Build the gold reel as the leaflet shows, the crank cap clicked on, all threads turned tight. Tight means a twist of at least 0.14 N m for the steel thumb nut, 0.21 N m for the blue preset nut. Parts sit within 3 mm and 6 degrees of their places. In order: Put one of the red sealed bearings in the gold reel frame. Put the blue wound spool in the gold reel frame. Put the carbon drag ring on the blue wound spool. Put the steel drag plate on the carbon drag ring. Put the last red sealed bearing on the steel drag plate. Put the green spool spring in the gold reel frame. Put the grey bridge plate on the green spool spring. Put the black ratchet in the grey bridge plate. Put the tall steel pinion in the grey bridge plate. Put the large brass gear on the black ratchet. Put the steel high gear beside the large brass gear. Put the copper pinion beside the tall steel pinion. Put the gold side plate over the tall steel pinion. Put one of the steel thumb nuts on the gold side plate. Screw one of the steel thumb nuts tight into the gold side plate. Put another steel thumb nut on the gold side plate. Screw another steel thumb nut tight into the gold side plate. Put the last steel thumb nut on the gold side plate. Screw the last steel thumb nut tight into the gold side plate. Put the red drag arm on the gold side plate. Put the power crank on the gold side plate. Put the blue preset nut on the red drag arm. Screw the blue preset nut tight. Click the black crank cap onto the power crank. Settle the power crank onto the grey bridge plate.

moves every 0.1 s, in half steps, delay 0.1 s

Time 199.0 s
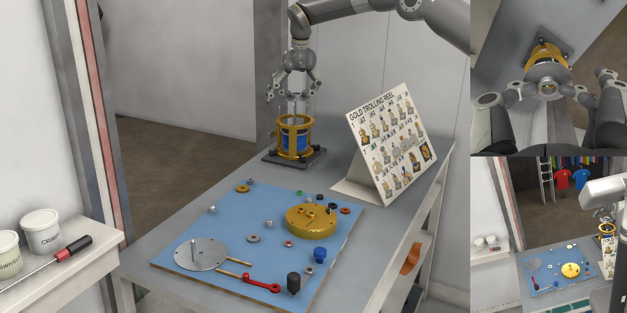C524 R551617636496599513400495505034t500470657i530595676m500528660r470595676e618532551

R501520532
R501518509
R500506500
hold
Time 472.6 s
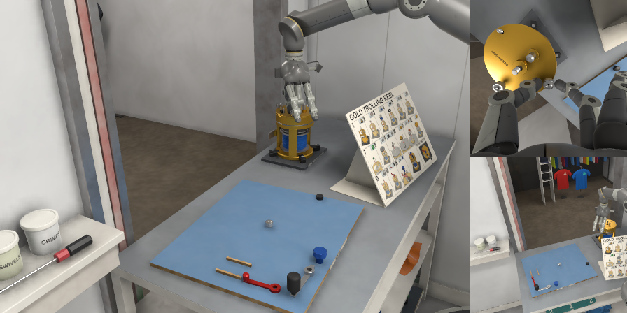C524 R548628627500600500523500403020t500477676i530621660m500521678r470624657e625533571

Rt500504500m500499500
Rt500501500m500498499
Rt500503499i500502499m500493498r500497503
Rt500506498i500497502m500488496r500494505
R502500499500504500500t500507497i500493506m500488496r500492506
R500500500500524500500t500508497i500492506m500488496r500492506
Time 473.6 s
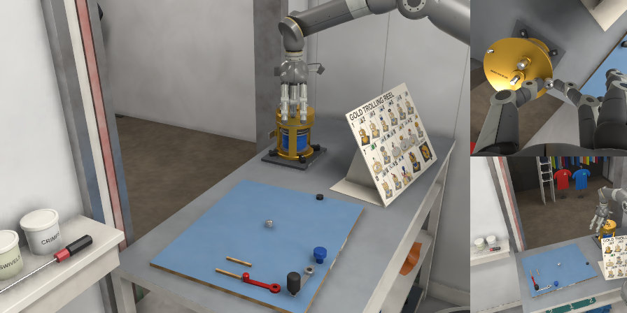C524 R548628627500600500482500402016t500479675i530609669m500519678r470610667e624533569

R500500500500592500500i500492505r500493504
R500498500500592500500i500493504r500493504
R500498500500592500500r500493504
R499500498500592500500
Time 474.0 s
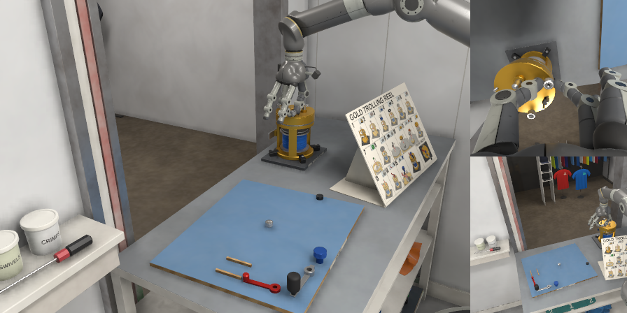C524 R548628627500600500422500437016t500479675i530600674m500519678r470602672e622534566

R500498500500592500500i500498501r500494503
R500498500500592500500
R500500500500592500500e483506480
R499498498500592500500
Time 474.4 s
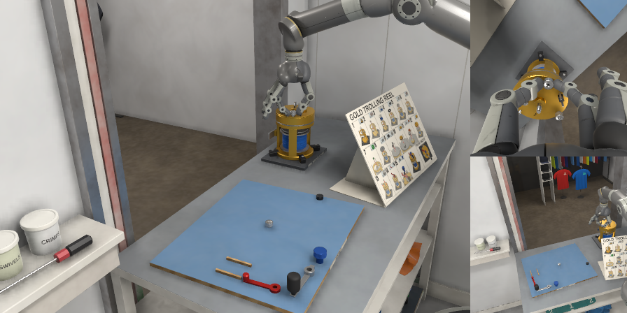C524 R548628627500600500400500504016t500479675i530598675m500518678r470595676e619535563

R499498498500586500500
R500500500500554500500
hold
hold
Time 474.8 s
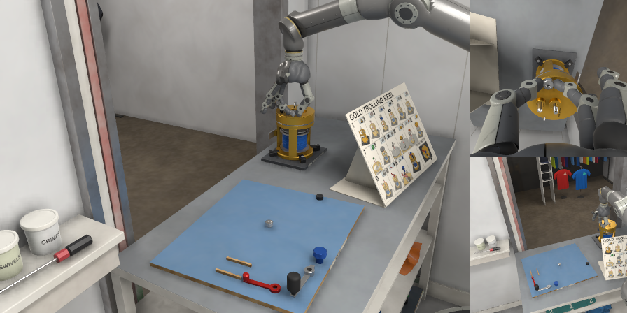C524 R548628627500600500414500552016t500479675i530598675m500518678r470595676e616536560

hold
R499498498500498500500t500504499m500494498
R499498498500494500500t500501500m500499500
R500500500500480500500t500498500m500501500
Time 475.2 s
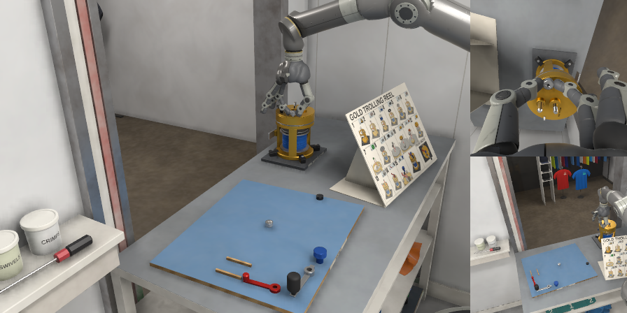C524 R548628627500600500414500551017t500478676i530598675m500519678r470595676e616536560

R500500500500462500500t500497500m500503500
R500500500500438500500t500497500m500503500
R500500500500416500500
R503500501500408500500
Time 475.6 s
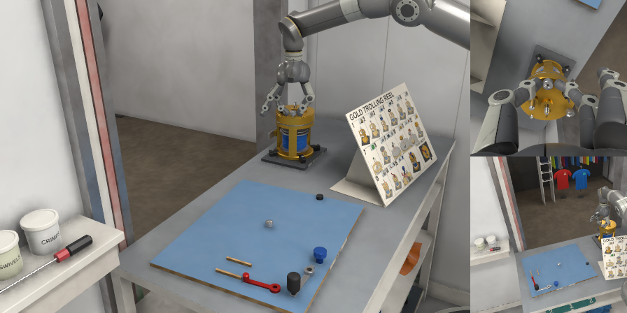C524 R548628627500600500401500515023t500475676i530598675m500522678r470595676e618535561

R502500499500406500500i500512493m500501500r500513493
R500500500500406500500i500516491m500501500r500519489
R500500500500406500500i500516490m500501500r500520488
R501500502500406500500t500499500i500512491m500501500r500516490
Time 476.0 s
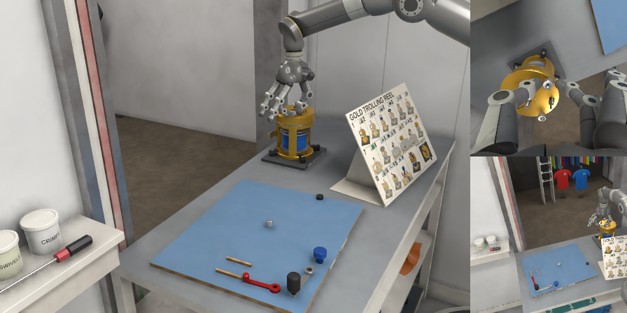C524 R548628627500600500416500446025t500474676i530611668m500523678r470609668e621534565

R501500502500406500500i500508494
R500500500500406500500i500507494r500506495e507500508
R500500500500408500500i500505495r500503497
R501500497500406500500i500504496r500503497
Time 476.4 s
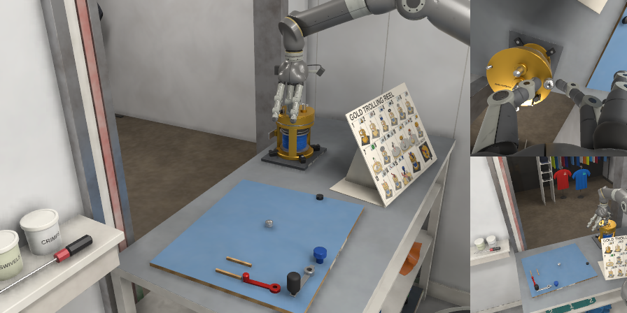C524 R548628627500600500473500404026t500474676i530621660m500524678r470622660e623533568

R500500500500412500500
R501500502500448500500
R500500500500484500500
hold
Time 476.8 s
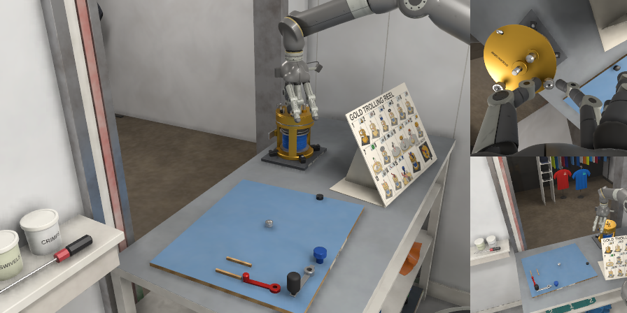C524 R548628627500600500523500403027t500474676i530624657m500524678r470624657e625533571

hold
R500500500500500500500t500505500m500496500r500501500
Rm500495500
Rt500505500m500495500
Rt500506500m500495500
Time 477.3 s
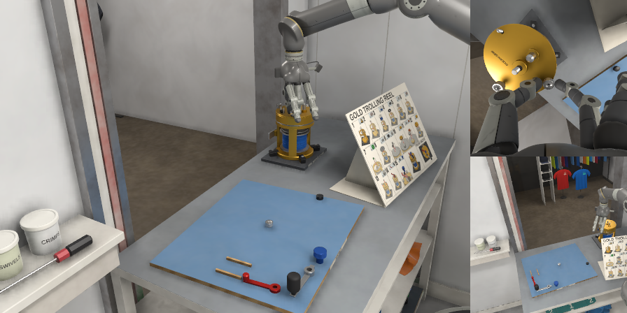C524 R548628627500600500524500403021t500476676i530624657m500521678r470625657e625533571

Rt500502499m500497499
Rt500505498i500497503m500492497r500496503
Rt500508497i500493505m500488495r500493506
Rt500508497i500492506m500487495r500493506
R500500500500504500500t500509497i500492506m500487495r500492506
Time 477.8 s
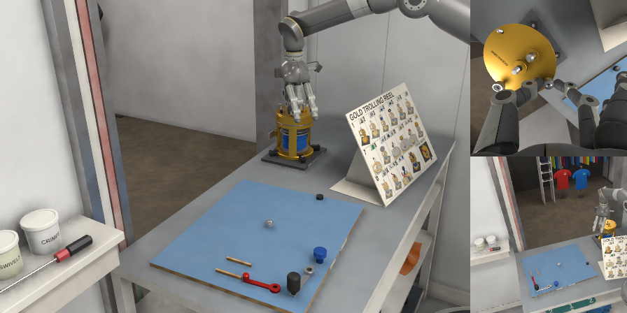C524 R548628627500600500524500403017t500478676i530621660m500519678r470621660e625533571

R500498500500524500500i500492505r500492506
R502498499500548500500i500492505r500492506
R502500499500568500500i500492505r500492505
R500500500500584500500i500494504r500492505
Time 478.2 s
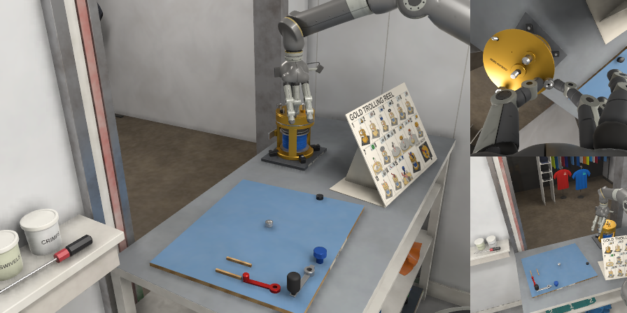C524 R548628627500600500505500400017t500479676i530611667m500519678r470612667e625533570

R500498500500592500500i500494504r500492505
R502498499500594500500i500494504r500492504
R501500497500592500500i500494504
R499500498500592500500i500493504r500496502
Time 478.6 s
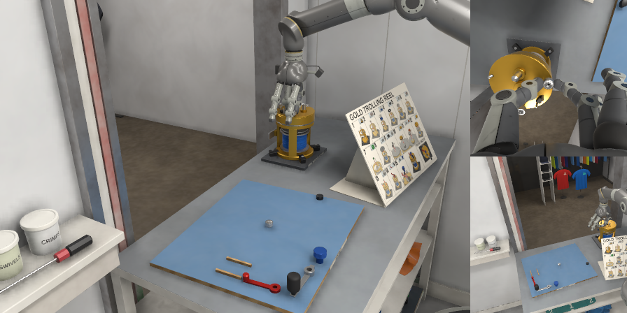C524 R548628627500600500441500419017t500479676i530603672m500519678r470602673e622533567

R499498498500592500500i500493503r500495502
R501498497500592500500
R501500497500592500500e483506480
R499500498498592501500
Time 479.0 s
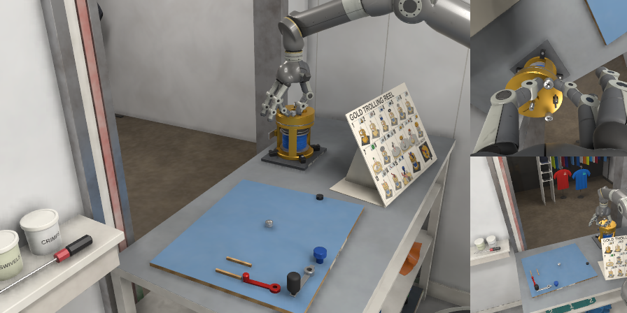C524 R548628627500600500403500477017t500479676i530595676m500519678r470595676e620534564

R499498498500592500500
R499498498500586500500
R499500498500554500500
hold
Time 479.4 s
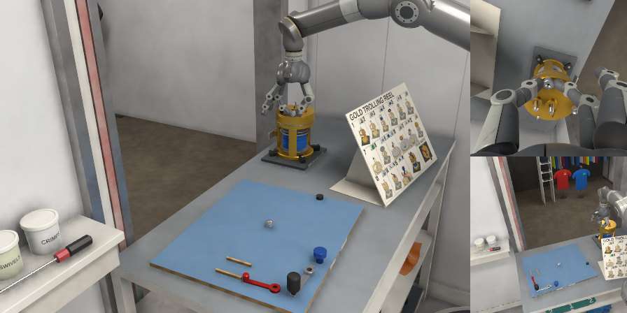C524 R548628627500600500410500544017t500479676i530594676m500519678r470594676e617536560

hold
hold
Rt500507497m500489496
R499498498501494502500t500503499m500495499
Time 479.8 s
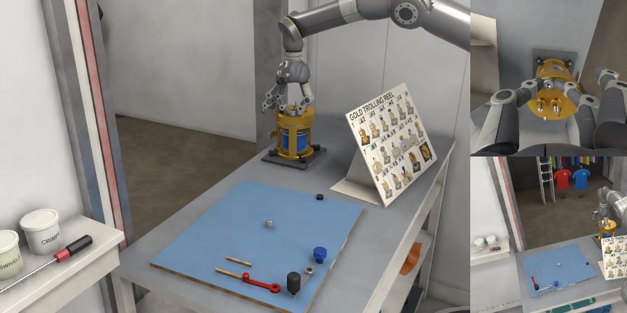C524 R548628627501600500414500551017t500479676i530594676m500519678r470594676e617536560

R499498498501478502500t500499500m500501500
R499500498500462500500t500498500m500502500
R500500500500438500500t500497500m500503500
R501500502500416500500t500497500m500504500
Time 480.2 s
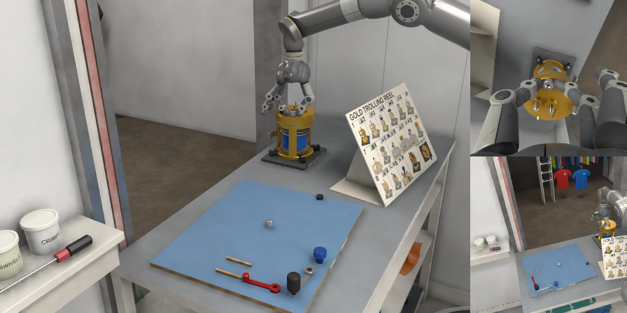C524 R548628627500600500405500532020t500477676i530594676m500520678r470594676e617535560

R501500502500406500500t500497500i500502499r500502499
R500500500500406500500
R500500500500406500500
R501500502500406500500
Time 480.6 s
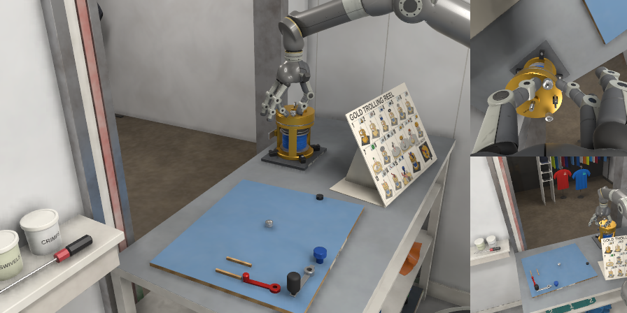C524 R548628627500600500408500462027t500474676i530596675m500524678r470596676e620534564

R501500502500406500500e506500510
R500500500500406500500i500513493r500513493
R501500497500406500500i500515492r500516491
R502500499500408500500i500514492r500515491
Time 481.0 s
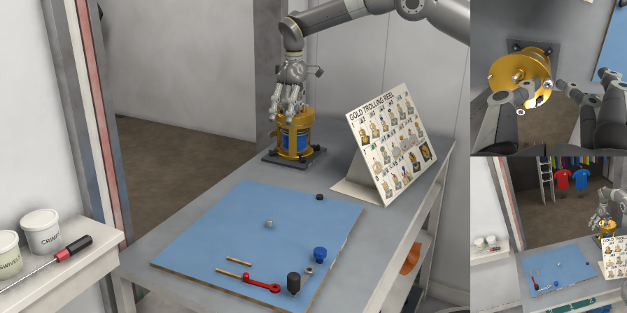C524 R548628627500600500456500410027t500473676i530603672m500524678r470603672e622533567

R501500502500408500500i500512492r500512492
R500500500500412500500i500511492r500511492
R500500500500446500500i500509493r500509493
R500500500500482500500i500507495r500506495
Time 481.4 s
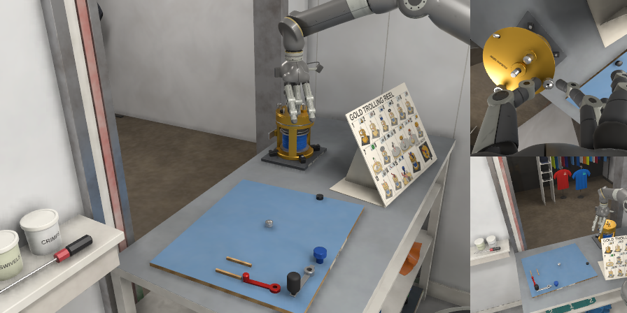C524 R548628627500600500521500402027t500473676i530618662m500524678r470619662e625533571

R500500500i500505496r500504497
hold
Rt500505500m500495500r500501499
Rt500506500
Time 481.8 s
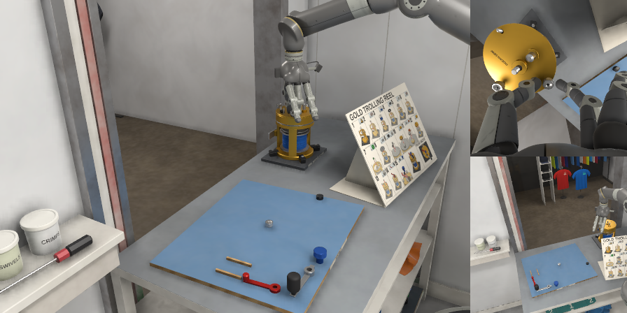C524 R548628627500600500524500403027t500473676i530621660m500524678r470625657e625533571

Rm500495500
Rt500501500m500494500
Rt500502499m500498499
Rt500505498i500503497m500494497r500503497
Rt500508497i500499500m500490496r500499501
Rt500510497i500496503m500488496r500495504
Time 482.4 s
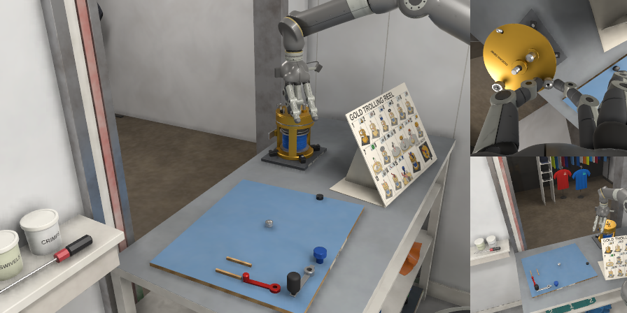C524 R548628627500600500524500403018t500477676i530620661m500519678r470621661e625533571

R500498500500504500500i500494504m500488496r500493506
R500498500500524500500i500496503r500492506
R500500500500548500500i500498502r500493505
R500498500500570500500t500508497
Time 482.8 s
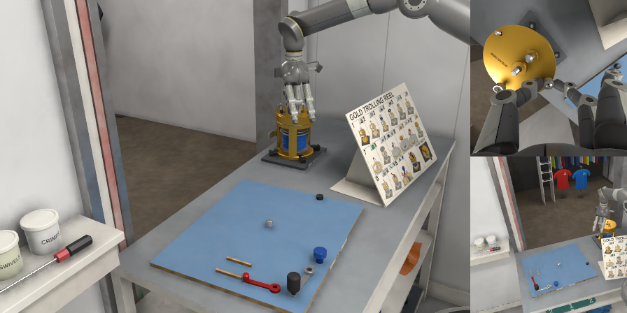C524 R548628627500600500516500401016t500479676i530609670m500518678r470613667e625533571

R500498500500584500500
R499500498500590500500i500499500r500501499
R501498497500592500500i500498501
R501498497500592500500i500496502
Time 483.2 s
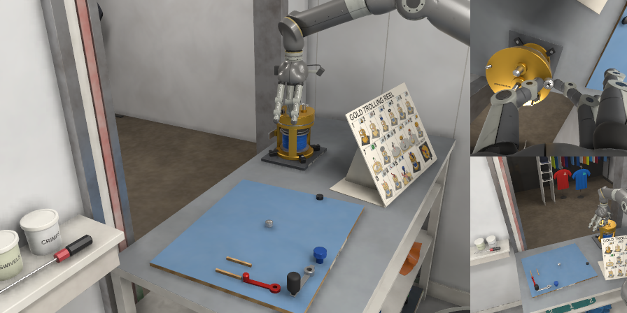C524 R548628627500600500457500410016t500479676i530608670m500518678r470606672e623533568

R499500498500592500500i500494503
R499500498500592500500e482506478
R499498498500592500500i500494503
R499498498500594500500i500494503
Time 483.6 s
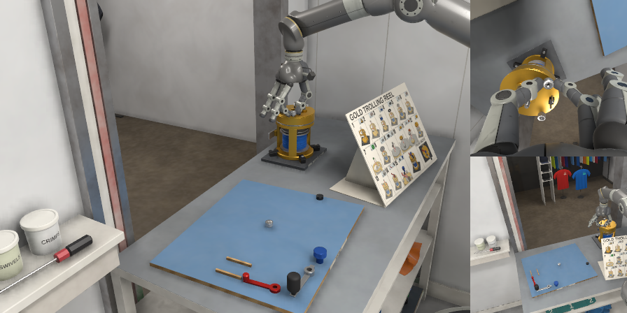C524 R548628627500600500408500460016t500479676i530603673m500518678r470603673e620534564

R499498498500592500500
R499498498500592500500i500496502
R499500498500586500500
R499498498500552500500
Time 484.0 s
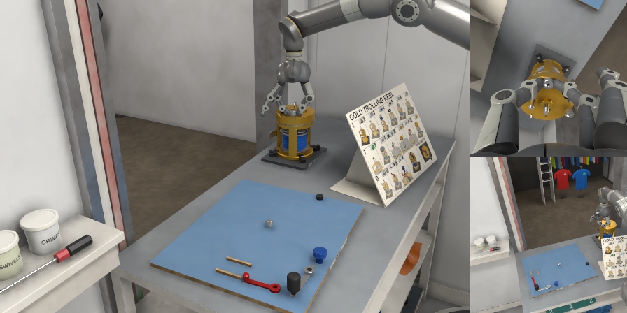C524 R548628627500600500405500530016t500478676i530597676m500518678r470603673e617535561

R499498498500518500500
hold
hold
hold
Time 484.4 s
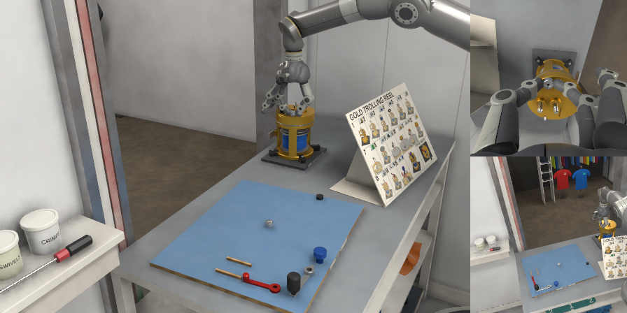C524 R548628627500600500415500552016t500479676i530596676m500518678r470603673e617536560

R499498498500496500500t500505499m500493498r500503498
R499498498500492500500t500501500m500499500r500501500
R499498498500478500500t500499500m500501500
R499500498500460500500t500497500m500502500
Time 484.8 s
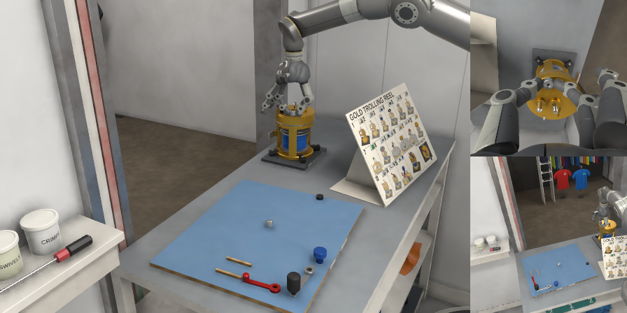C524 R548628627500600500413500548018t500478676i530596676m500519679r470603673e617536560

R499500498500436500500t500496499m500503499r500500501
R500500500500416500500m500503499r500498501
R504500502500408500500i500504498m500503500r500502499
R501500502500406500500i500512494r500509494
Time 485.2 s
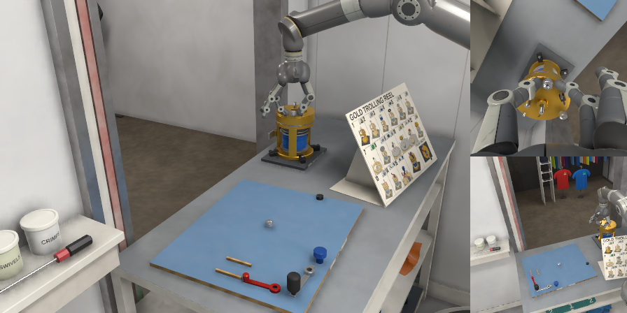C524 R548628627500600500400500497025t500474676i530596676m500522678r470601675e619535562

R500498500500406500500i500517490r500512492
R500500500500406500500i500520487m500501500r500516489
R500500500500406500500r500511492e509498511
R502500499500406500500i500511491
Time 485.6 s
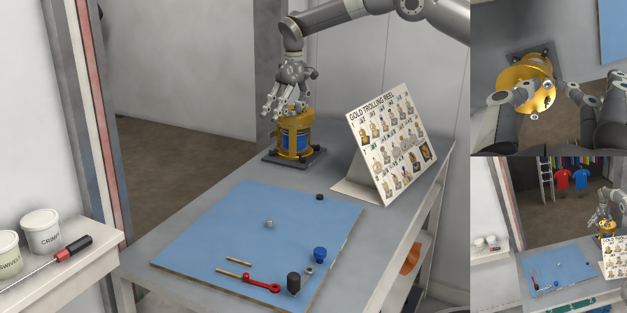C524 R548628627500600500427500431027t500473675i530616664m500524678r470612667e622533566

R500500500500406500500r500510491
R501500502500406500500i500504496
R501500502500408500500i500505496r500509492
R500500500500414500500r500507494
